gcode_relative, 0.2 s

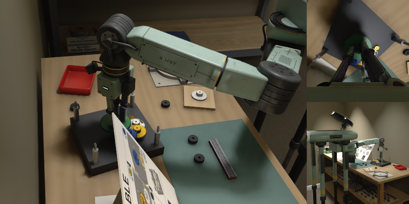R 762 108 89, 0 0 -100, -70 -71 0, 18. Base. Camera 883 787 703, -24 -74 -63, -97 25 7

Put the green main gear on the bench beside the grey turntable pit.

G91 G1 X-0.1 Y-0.2 Z1.3 A0.0 B0.0 C0.0 S0.0
